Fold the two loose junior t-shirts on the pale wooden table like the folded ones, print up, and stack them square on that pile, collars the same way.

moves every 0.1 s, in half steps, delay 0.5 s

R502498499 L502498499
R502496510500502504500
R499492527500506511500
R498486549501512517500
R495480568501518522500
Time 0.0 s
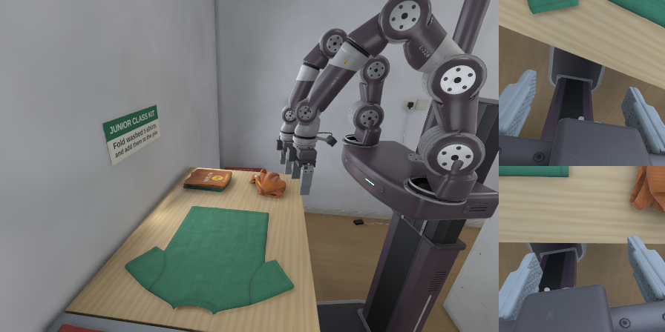C524 R539606484499600500493500600094e571486479 L541589416499600500492500600094e581479396

R492476580503520525500
R495476586503520527500
R495476586506520528500
R495476586506520528500e552516509 Le498500501
R494478575504518524500e539516509 Le496500502
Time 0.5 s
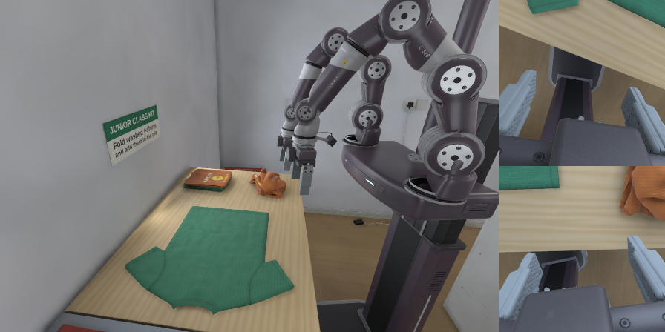C524 R539604491490599500499500600094e574485482 L541589416500600500492500600094e581479396

R496484559502514519500e522510510
R498490534502508510500
R499494513502504505500
R499496503
hold
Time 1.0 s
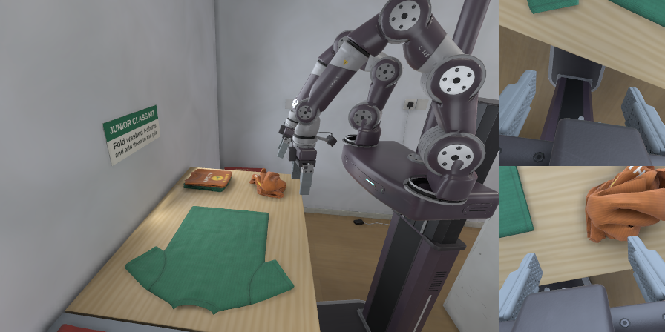C524 R536597514466594506517499598094e588486488 L541589416500600500492500600094e581479396

hold
hold
R503498497
hold
R503496497
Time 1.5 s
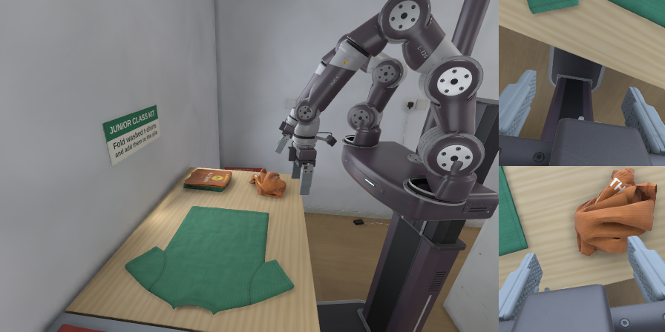C524 R536596521460591509523500597094e591488489 L541589416499600500492500600094e581479397

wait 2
R505500498499500498500
R520506495499496494500
R537516494500492491500e496494511
R558524492501488487500e493490519 Le496496502
R577532490500486480500e489490525 Le500498500
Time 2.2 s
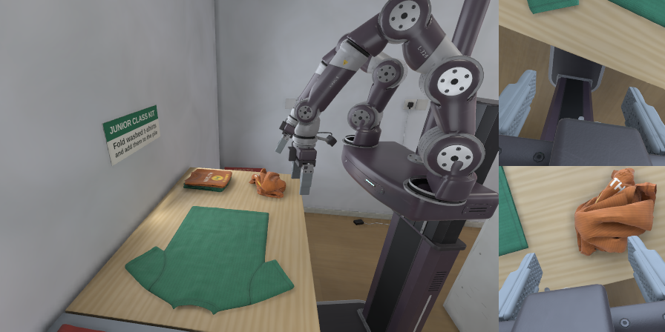C524 R536596521460591509523500597094e591488489 L541589416499600500492500600094e581479397

R585536490498484477500e491496528 Le504502498
R585536490500482476500e493500527 Le504502498
R585536490501482478500e492504530 Le504502498
R585536488501484478500e491508533 Le504502498
R585536490500484476500
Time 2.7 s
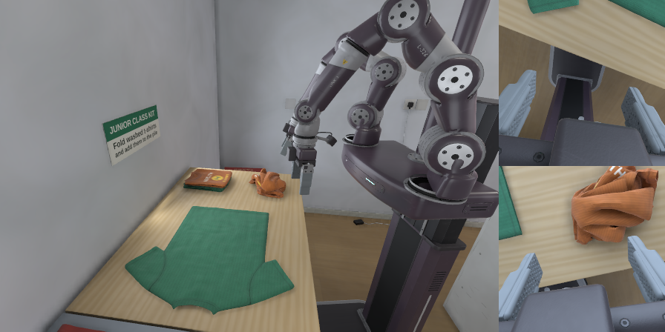C524 R543599520465594507517499598094e591487491 L541589416500600500492500600094e580478397

R585536490500484476500
R585536490501482478500
R585536490501482478500
R585536490500484476500
R582534492501484478500
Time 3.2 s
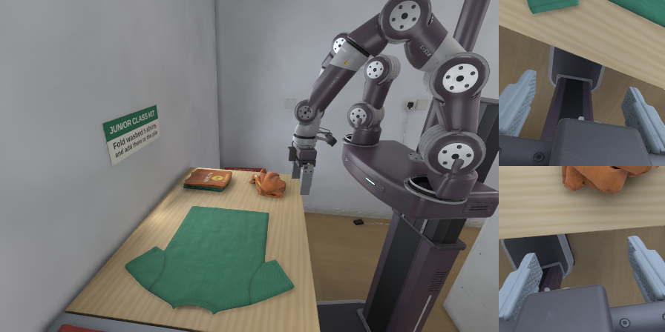C524 R565609518484599503502497600094e589487498 L541589416499600500492500600094e581479396

R567528494501486482500
R550518493501490487500
R528508494500494491500
hold
R501500497
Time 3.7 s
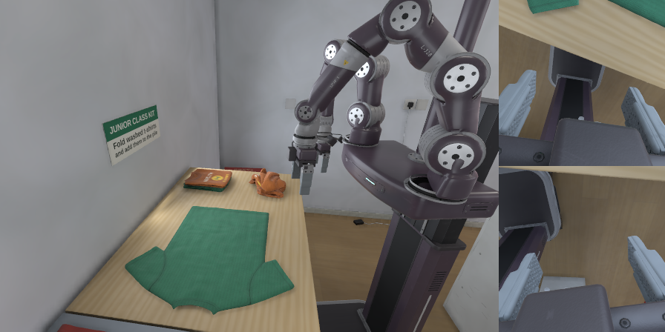C524 R588619516505600502486499599094e587492512 L541589416499600500492500600094e581479396

hold
B501500499
B509500490
B524501474
B539501458
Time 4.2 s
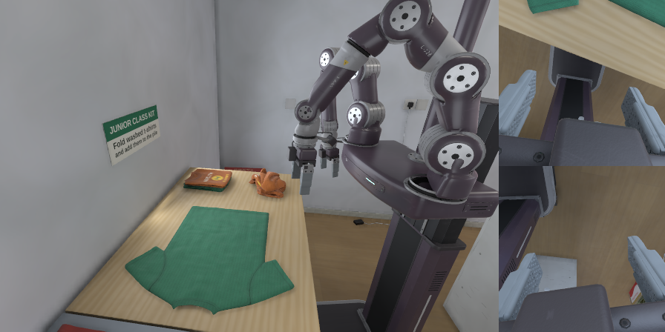C524 R598624515514599503478501597094e586498521 L541589416499600500492500600094e581479396

B547501449
B547501449
B540501457
L511496500 B525501473
hold
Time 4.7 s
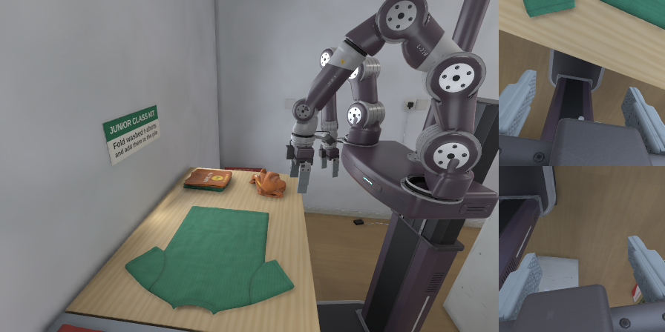C524 R599624516514599502481501598094e585498522 L538588419499600500496500600094e575479398

hold
hold
hold
hold
hold
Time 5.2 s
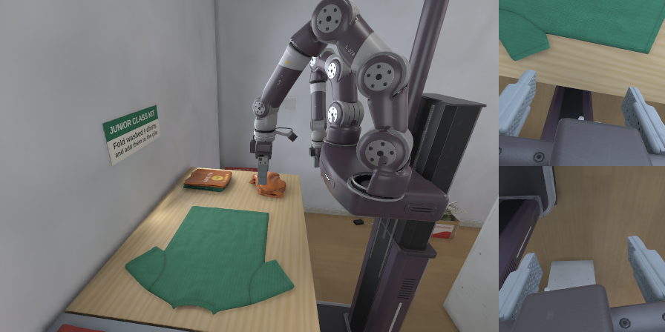C524 R588624518516599500497501600094e579498526 L512590432500600500512500599094e550479405

hold
hold
hold
hold
R490500492500494500500 L503506492500506500500
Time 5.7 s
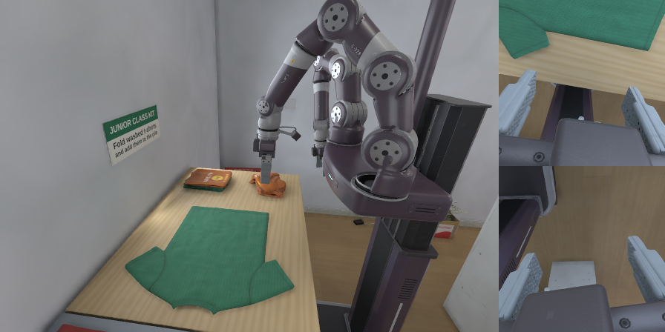C524 R591624518515599500497501600094e579498526 L515589432499600500512500599094e550479405

R477504484498486501494 L504516485500514500494
R463506475499480503500 L506526475500524500500
R454508470499474503497 L509532472500530500491
R450510468499472503500 L510534469500532500500
R450510468497470503496 L510534469500532500496
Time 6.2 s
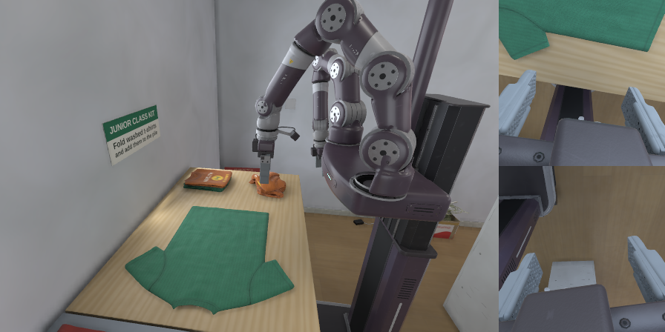C524 R590624518515599500497501600094e579498526 L515589432499600500512500599094e550479405

R450510468497470503500 L511534471500532500500
R450510468497470503496 L513536470500532500496
R450510468498472505500 L512536468500532500500
R448510468498472505497 L510534469501532502496
R448510468495470504500 L512534468501532502500
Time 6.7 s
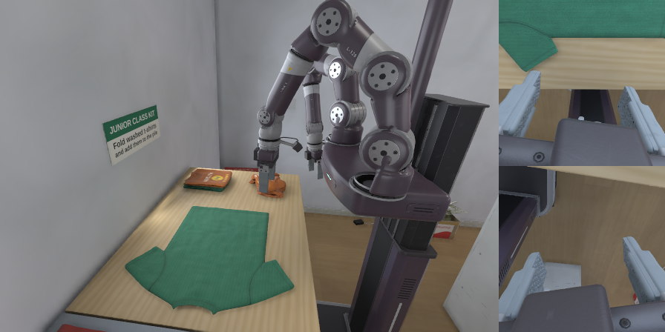C524 R580626512514599502478501597085e567501520 L516596426500600500533500594085e547481405

R450510468495470504496 L513534470500532500496
R448510468497472503500 L513534470500532500500
R448510468497472503496 L513534470500532500497
R447510469497470503500 L511534471500532500500
R448508468495470504496 L511534471500532500496
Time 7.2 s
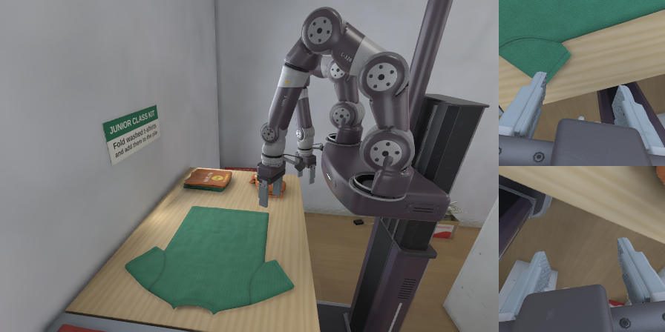C524 R566629504511599503453502588074e553504507 L519606419500600500560500580073e542485404

R448508468495470504500 L511534471500532500500
R449510470497470503497 L513534470500532500496
R447510471497470503500 L513534470500532500500
R447510469498472505496 L513534470500532500496
R447510469497472503500 L513534470501532502500
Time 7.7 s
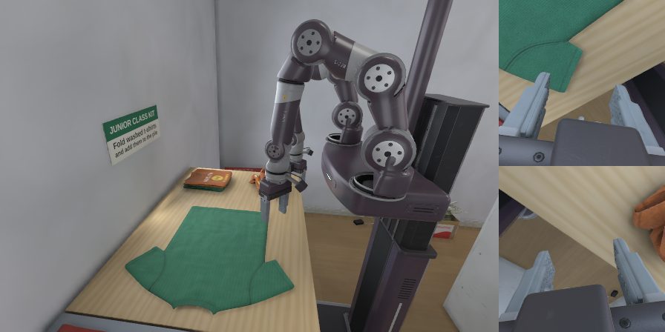C524 R552633495508600503430503572066e543506494 L522616411500600500581500559066e536491403

R448510468497470503496 L514534472501532502497
R448510468495470504500 L514534472500532500500
R447510469495472504496 L514534472500532500496
R448508468497472503500 L512534473500532500500
R451508469497472503500 L510534474500530500500
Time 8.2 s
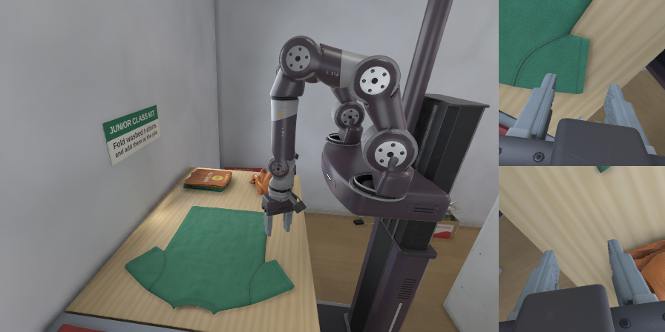C524 R538636486505600503414502550055e536509484 L524626403500600500595500532054e530500401

R458508475497476503500 L510528478500526500500
R469504481499484503500 L509518485501518502500
R485500491499492503500 L506508493499510503500
L504502498498504501497
L504498500500500500497
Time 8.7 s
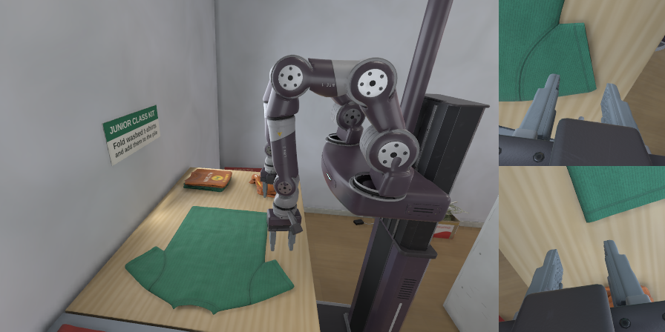C524 R524639478502600501403501525047e529512477 L527636396500600501600500502047e524509396

R503498501500500500500 Le601498481
Le601500481
Le602500483
Le602500483
Le602500483
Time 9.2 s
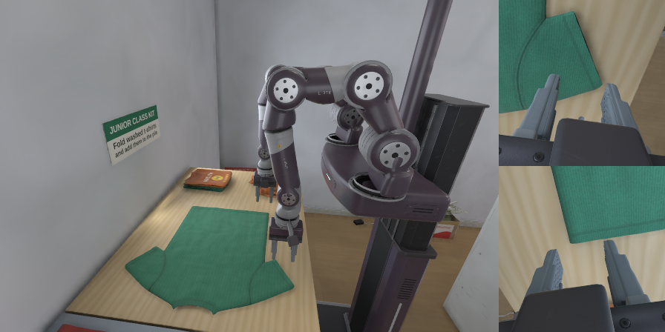C524 R517640473500600500401500512047e527514474 L528641392500600500599500487044e522514393

Le602500483
Le602500483
Le602500483
L500498500e612500480
R503498501 Le612500480
Le612498480
Le612498480
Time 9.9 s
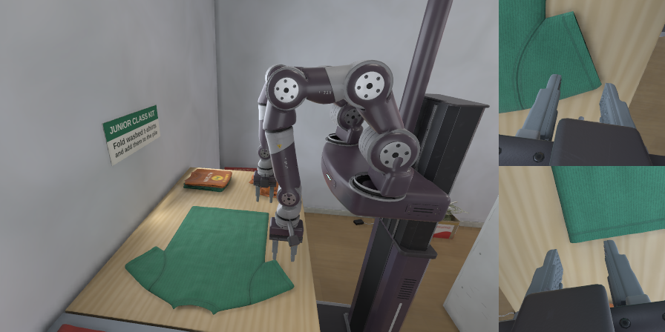C524 R517640474500600500401500512047e526514474 L528640392500600501599500487044e522514393

Le612498480
Le612498480
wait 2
R503512501500500500497 L502508499
R503526503500500500493 L502522499498500501496
R502538504 L500538500
R502548504500500500497 L498550501500500500497
R504554505 L498554501
R504554505 L500552500
R503542503 L500542500
R503530501 L500530500
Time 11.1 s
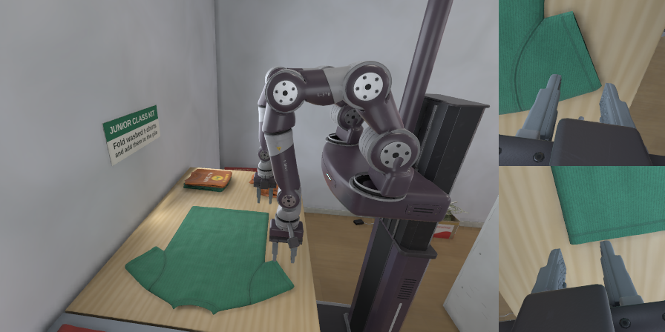C524 R518643474500600500401500512040e526517474 L528643392500600500599500488039e521517393

R503514501 L500514500
L503502501498500501500
hold
L502498499
hold
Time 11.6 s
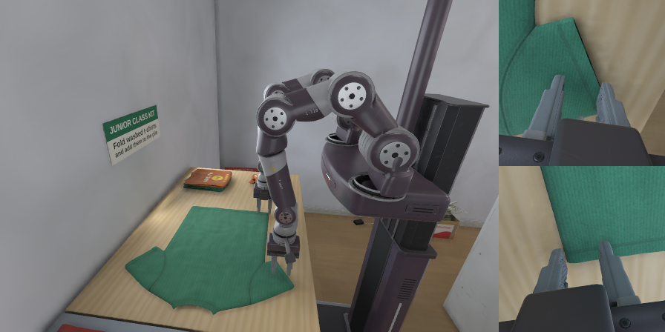C524 R518657475501600500401501512037e526530475 L527656392500600500599500488036e517531394

hold
R502500499 L500500500
R502502499 L501502502
R502504499 L503502501
R503504501 L502502499
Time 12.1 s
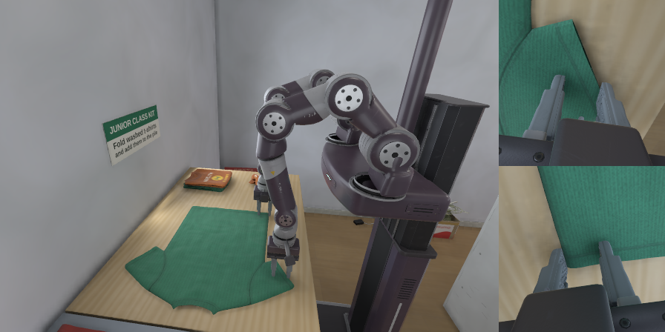C524 R518659475500600500401500512037e526532475 L527658392500600499599500488036e517533394

R503504501 L502504499
L502504499
R502502499500500500497 L503504501
R502504499
R504504500 L502502499500500500497
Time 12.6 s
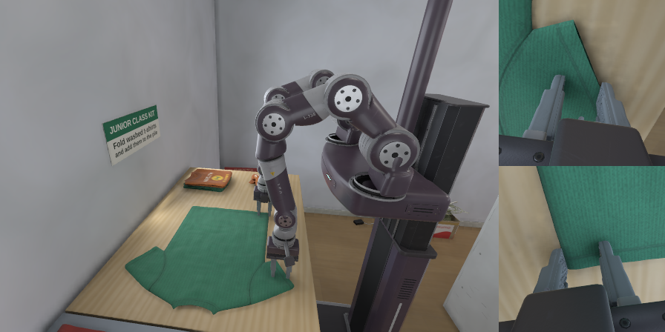C524 R518659475500600500401500512037e526533475 L527659392500600499599500488036e517533394

R503504501500500500497 L502504499500500500494
R500504500 L498504501
R498502501499500498495 L496504502500500500495
R496504500 L494502501
R496504500500500500495 L494502501501500502495
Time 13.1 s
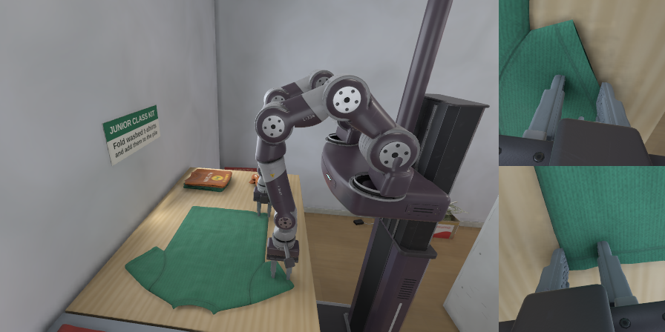C524 R518660475500600500401500512034e526534475 L527660392500600499599500488036e517534395

R496502500 L494504501
R496502502500500500495 L494502501500500500494
R494502501 L494502501
R494502501500500500492 L496502500500500500493
R492502501500500500492 L492504501500500500493
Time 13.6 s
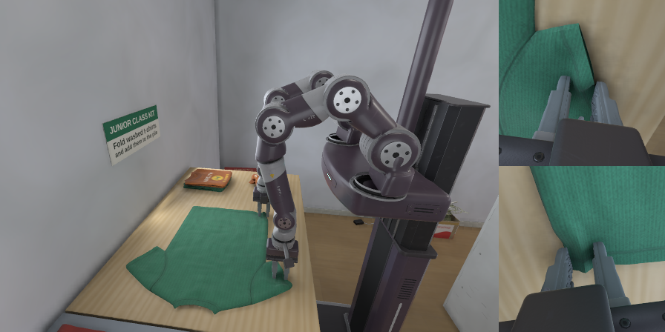C524 R517660475500600500401500512025e525534475 L526660392500600499599500488026e516535394

R494502501 L492502501500500500495
R494504501 L492502501
hold
R500502500 L498504501501500502500
hold
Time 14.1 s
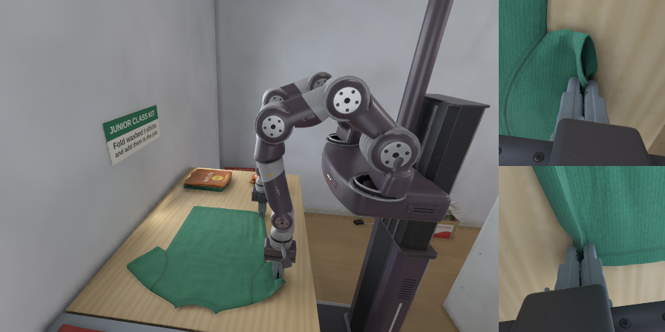C524 R516660475500600500401500512006e524534475 L525660393500600500599500488006e516534394

hold
L500502500
R500498500499500498500 L498492501
R498492501498500496500 L498478501
R498486501498500495500 L494460501499502498500
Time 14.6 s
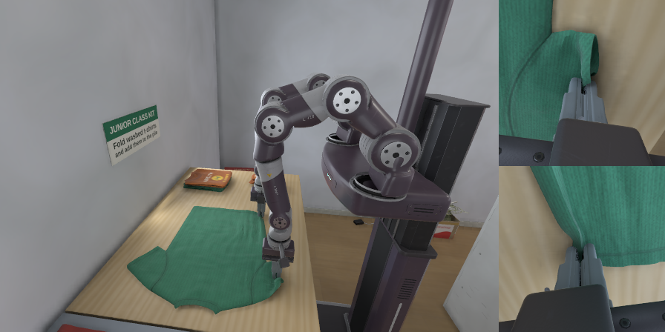C524 R515660475500600500401500513006e523534475 L524660393500600500599500488003e516534394

R498478501499500494500 L490448502
R496478502499500494500 L484446503500500496500
R492480501499500494500 L477448504
R489480500499500494500 L469452503
R489482500499500494500 L465456505498500496500
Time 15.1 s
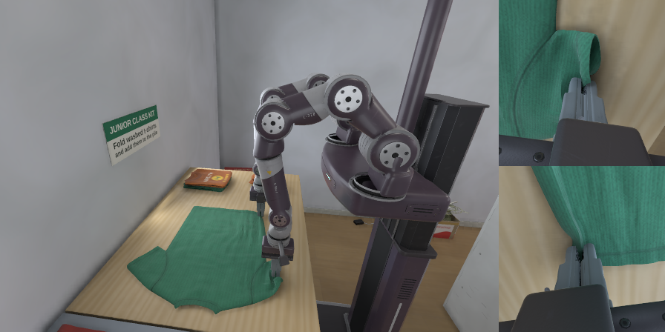C524 R514659476502600499401502513006e522534476 L523657393500600500599500488003e516532394

R487484501499500494500 L460462505500500496500
R484486503499500494500 L457466506
R484486503499500494500 L452470506499500498500
R484488503499500494500 L450474507
R484490503499500494500 L449480508501500497500
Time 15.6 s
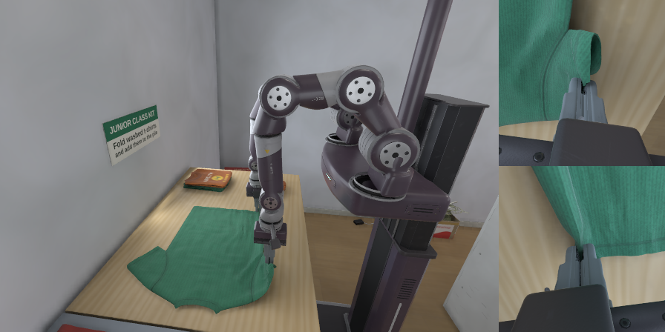C524 R512654476508600499401508512006e520529476 L516644394502600500599498487003e519518393

R482492504499500494500 L449484508501500497500
R481494502499500494500e482504504 L446490507499500498500e495502498
R481496502499500494500e485502500 L446494507499500498500e485516500
R482498504499500494500e490514502 L446500507499500498500
R482500504499500494500e493516503 L446504507499500498500
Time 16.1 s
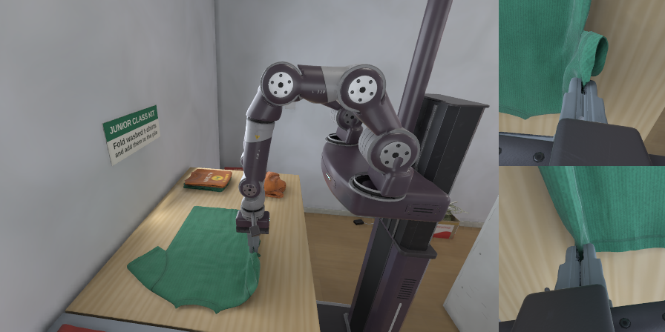C524 R507651476514599498402514512006e520527477 L504635395505600499599495487003e519511392

R481500502498500495500 L446508507
R483502501498500495500 L448512506501500497500
R483506501499500494500 L450518507
R484506503500500496500 L452524506499500498500
R484508503500500496500 L455530507
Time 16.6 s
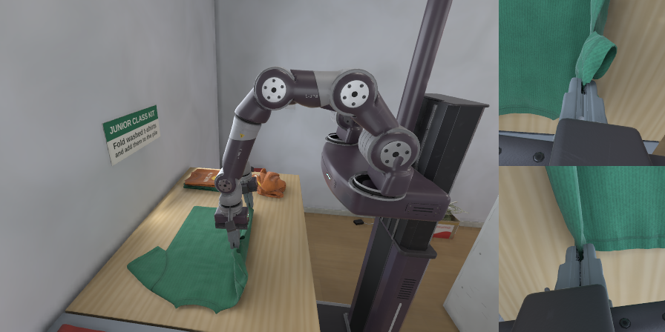C524 R502650477520598498403520512006e517529478 L489634397508600499599492487003e516514393

R486510502499500494500 L459534505500500500500
R487514501499500492500 L463540506500500500500
R489514500499500494500 L469544503501500497500
R494516501499500494500 L477548504
R496514500499500494500 L484550503500500500500
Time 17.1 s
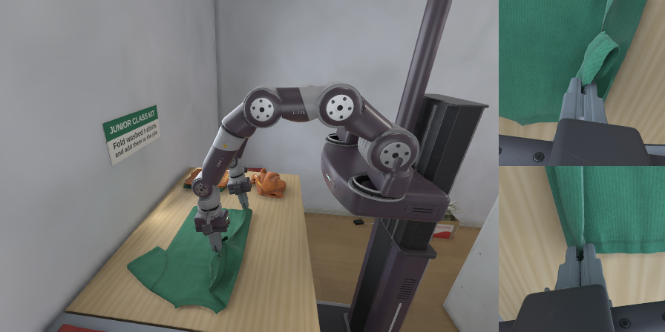C524 R497651478525597496404525512006e515534479 L475639399511599498599489488003e510525393

R498512501499500494500 L492542501500500500500
R501508502 L498530501
R503504501 L500516500500500500500
hold
hold
